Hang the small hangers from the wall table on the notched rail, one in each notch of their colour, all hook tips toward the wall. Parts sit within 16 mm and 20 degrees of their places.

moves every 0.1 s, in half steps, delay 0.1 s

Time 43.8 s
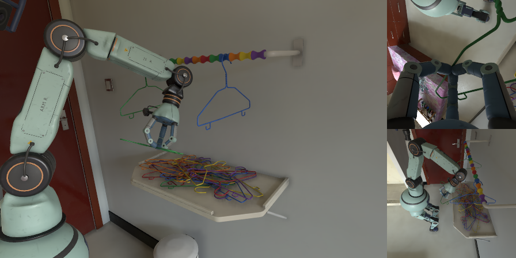C516 R465564428467583454576552539000t500492633i506506633m495506633e411480426

R502490470490520483500t500507495i492494493m508492492
R502484458491528479500t500506496i494494494m507493493
R501480446493534477500t500505497i495495495m506494494
R500480439497540475500i496495495m505494495
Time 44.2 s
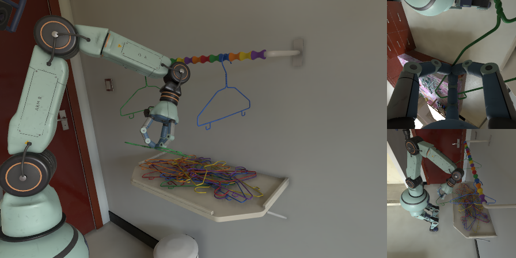C516 R465561420470584455588543521000t500492633i506506633m495506633e408478423

R501478436499544474500t500504497i496496496
R501476434499544474500m504495495
R499476433499542474500t500504498m504495496
R499478435501542474500i497496497
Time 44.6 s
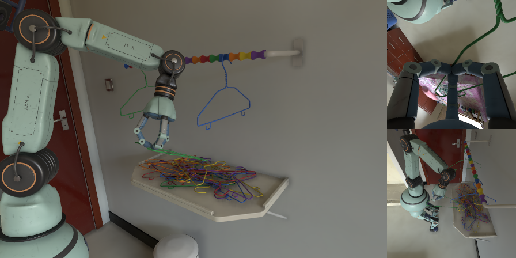C516 R466556406474590464597524491001t500491633i507506633m495506633e401475418

R498478437501542474500
R498478441499540476500
R495480447499536476500m503495496
R492482455499530478500t500504498
